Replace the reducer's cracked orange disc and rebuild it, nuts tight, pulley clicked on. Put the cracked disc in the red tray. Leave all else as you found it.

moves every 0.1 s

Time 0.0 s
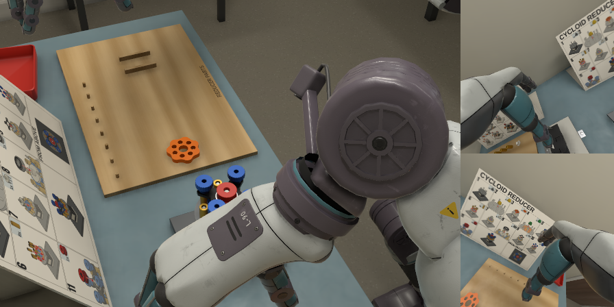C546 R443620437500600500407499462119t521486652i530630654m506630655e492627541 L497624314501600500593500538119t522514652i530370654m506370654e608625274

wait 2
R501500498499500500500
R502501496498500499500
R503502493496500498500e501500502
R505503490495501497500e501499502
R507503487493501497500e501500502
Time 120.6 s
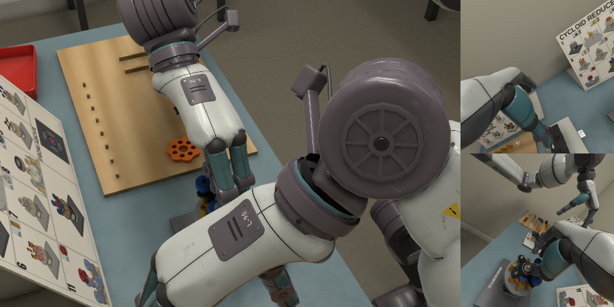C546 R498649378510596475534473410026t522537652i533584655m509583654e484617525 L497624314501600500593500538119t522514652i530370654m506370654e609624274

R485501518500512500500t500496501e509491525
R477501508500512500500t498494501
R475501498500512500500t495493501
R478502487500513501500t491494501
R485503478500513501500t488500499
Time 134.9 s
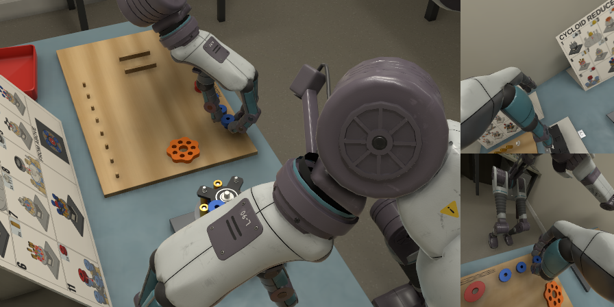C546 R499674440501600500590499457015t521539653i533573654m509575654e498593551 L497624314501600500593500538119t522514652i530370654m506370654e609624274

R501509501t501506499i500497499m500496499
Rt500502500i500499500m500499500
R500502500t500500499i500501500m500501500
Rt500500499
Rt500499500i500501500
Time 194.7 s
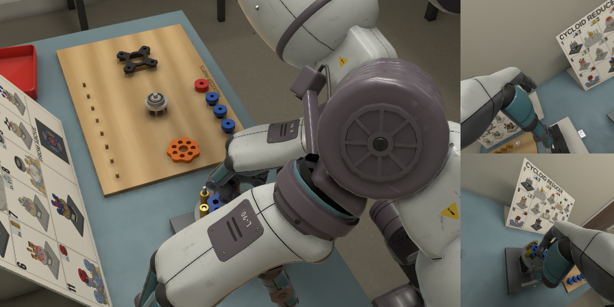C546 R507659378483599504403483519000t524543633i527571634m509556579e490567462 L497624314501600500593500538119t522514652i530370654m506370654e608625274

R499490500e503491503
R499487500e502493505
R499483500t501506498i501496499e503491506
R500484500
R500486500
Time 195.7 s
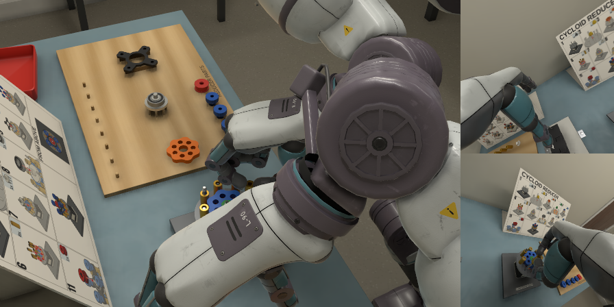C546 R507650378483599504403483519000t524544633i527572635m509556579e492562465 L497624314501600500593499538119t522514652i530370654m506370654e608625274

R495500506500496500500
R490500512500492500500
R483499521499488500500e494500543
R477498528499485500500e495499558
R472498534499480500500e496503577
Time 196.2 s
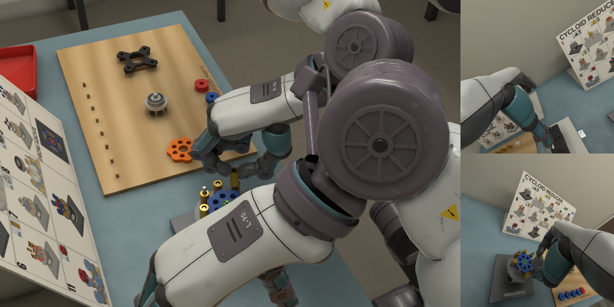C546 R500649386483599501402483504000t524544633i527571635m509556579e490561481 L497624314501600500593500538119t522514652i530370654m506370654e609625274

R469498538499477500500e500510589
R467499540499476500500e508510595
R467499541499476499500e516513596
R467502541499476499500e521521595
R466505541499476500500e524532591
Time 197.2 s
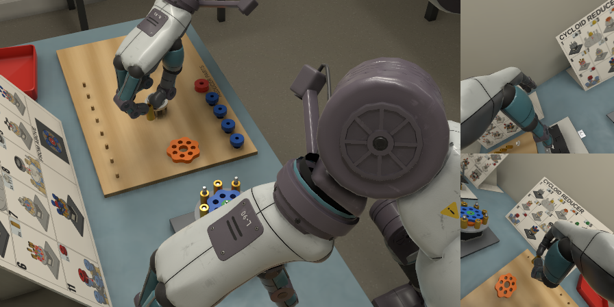C546 R466657426489599489433484427000t524544633i527571635m509556579e508589563 L497624314501600500593500538119t522514652i530370654m506370654e609625274

R472515532498480500500e521517527
R475514529499482499500e514513517
R477518525499485499500e509518513
R479525522499487500500e504523508
R486530515500491500500e500517503
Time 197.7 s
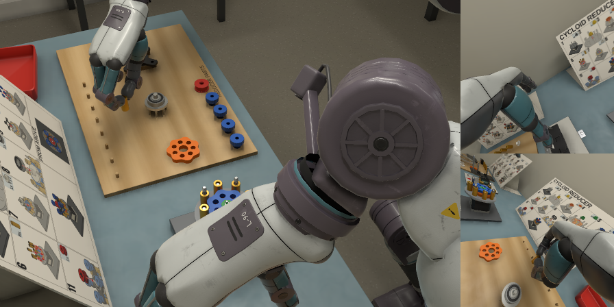C546 R453667440493599484459483411000t524544633i527571635m509556579e515599573 L497624314501600500593500538119t522514652i530370654m506370654e609625274

R494529507500496500500e497509498
R499522501
R500515500
R500509500
R500508500
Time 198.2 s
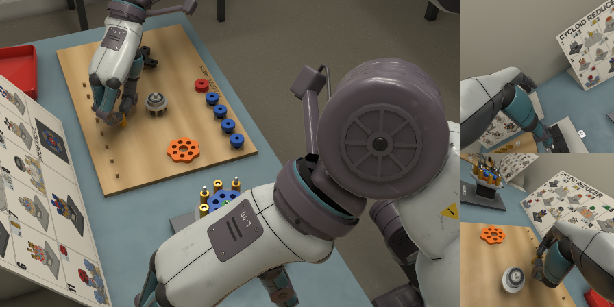C546 R451677442493599484462483409000t524544633i527571635m509556579e514602572 L497624314501600500593500538119t522514652i530370654m506370654e609625274

R501506500t500503499i500498499
R501503499t500499500i500499500
Ri500501500
Rt500499500
Rt500499500i500501500
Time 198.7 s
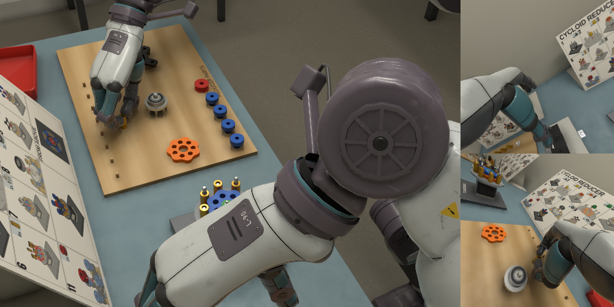C546 R452679441493599484462483409002t524542634i527573635m509556579e514603572 L497624314501600500593500538119t522514652i530370654m506370654e609625274

Rt501498500i500502500
Rt500496500i499504500
hold
Rt500498500m500499504
R500496500m500498508
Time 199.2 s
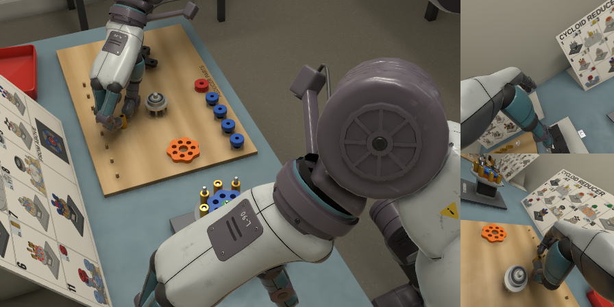C546 R452679441493599484462483409007t524539633i526577635m509556580e514603572 L497624314501600500593499538119t522514652i530370654m506370654e609625274

R500488500t500501500m500498509
R502477496500503500500t500501500m500500509
R508468489500509500500
R513469482500514500500m500501504e498497498
R517478478500518500500e493500493
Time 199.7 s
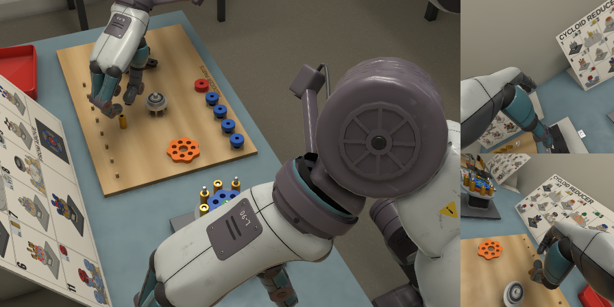C546 R454667437492598485452483414006t524539633i526577635m509554592e514600572 L497624314501600500593500538119t522514652i530370654m506370654e608625274

R517488477501520500500
R517489475500521500500
R520488472500523500500
R524485467501527500500e468484458
R527483463501531501500e461476444
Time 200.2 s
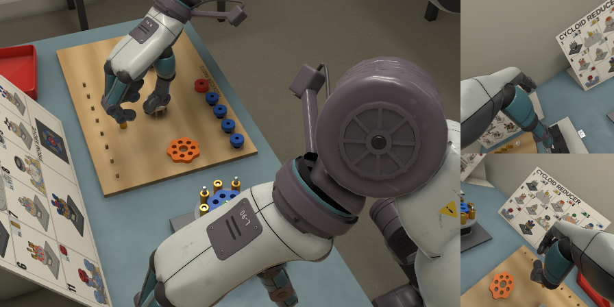C546 R464660424488599489421484440006t524539633i526577635m509555592e504597560 L497624314501600500593499538119t522514652i530370654m506370654e608625274

R528483462501531501500
R528485463501531501500
R527487463502530501500e464475411
R527492463502530500500e470477405
R527496463502531500500e477482402
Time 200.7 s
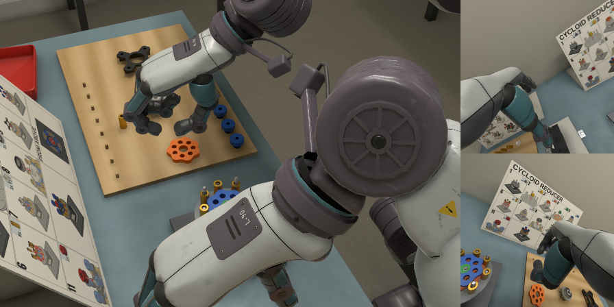C546 R477653408483598495403482485006t524539633i526577635m509555592e486585521 L497624314501600500593499538119t522514652i530370654m506370654e608625274

R527499463503531500500e484489401
R529501460503532499500e491496399
R530502458502533499500e501490400
R531503458502534500500e515471402
R531502459503534500500e526462407
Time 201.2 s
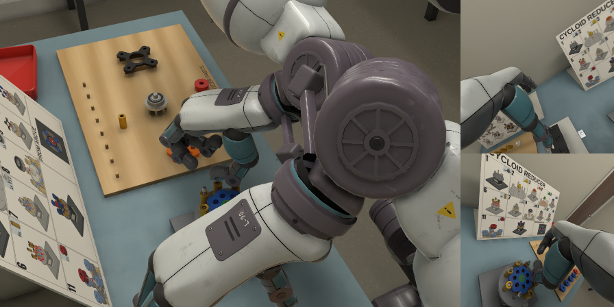C546 R491653388485599505410484541006t524539633i526577635m509555592e484578472 L496624314501600500593499538119t522514652i530370654m506370654e608625274

R528501463503531500500e529468421
R522501471502524499500e524481443
R513501482501516499500e516489466
R505501493
R501500499
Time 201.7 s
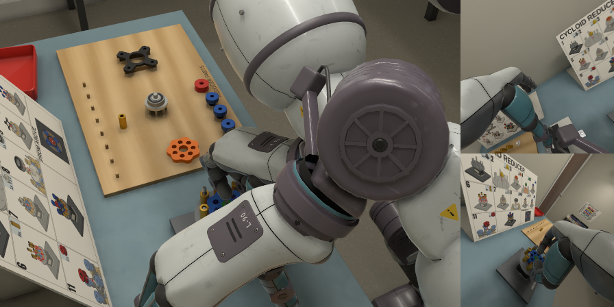C546 R502653373488598513436482574006t524539633i526577635m509555592e494569446 L497624314501600500593499538119t522514652i530370654m506370654e608625274

hold
hold
R500508499e504493497
R500516499e508488493
R501517500e510486491
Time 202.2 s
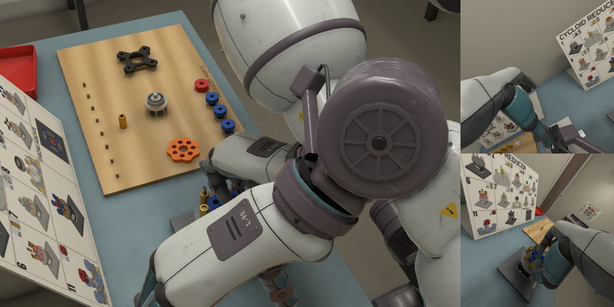C546 R502657373489598513435482574006t524539633i526577635m509555592e496567444 L497624314501600500593499538119t522514652i530370654m506370654e608625274

R501515500e510486492
R500511500e507491494
R500509500e502499497
R500504500
hold
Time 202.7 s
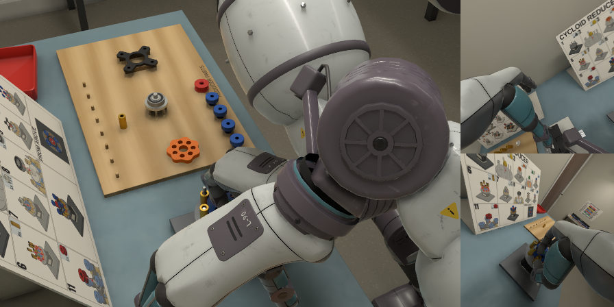C546 R503662373489598514435482574006t524539633i526577635m509555592e499564441 L497624314501600500593499538119t522514652i530370654m506370654e608625274

Rt500502500i500499501
Rt500505500i500496501
hold
Rt500504500i500501500
Rt500500499i500499499
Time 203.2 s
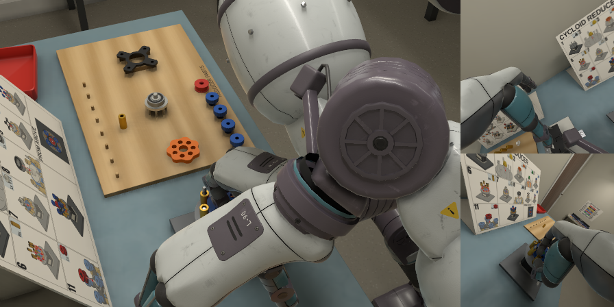C546 R503662373489598513435482574001t524543634i527574635m509555592e499564441 L497624314501600500593500538119t522514652i530370654m506370654e608625274

Rt501502498i501497498m500500497
Rt501503497i501495498m500499496
hold
Rt500505498i500496499m500500496
Rm500500496
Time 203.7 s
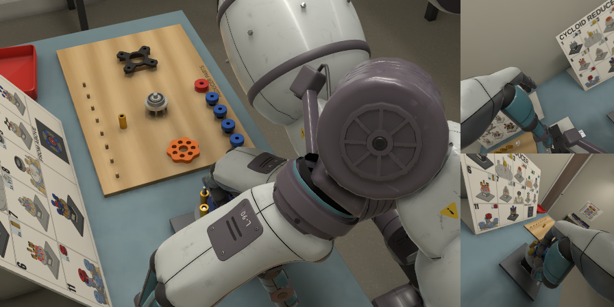C546 R503662373489598514435482574000t524543632i527572634m509554589e499564441 L497624314501600500593500538119t522514652i530370654m506370654e608625274

Rm500500496
Rt501506498m500500496
Ri501496499m500500496
Rm500500496
hold
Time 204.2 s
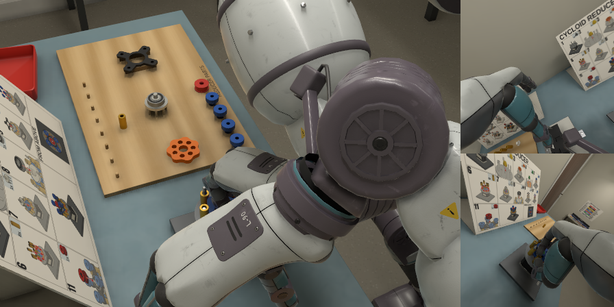C546 R503662373489598513435482574000t524543633i527571635m509554582e499564441 L497624314501600500593500538119t522514652i530370654m506370654e608625274

Rm500501498
hold
R500497500
R500493500
R500490500
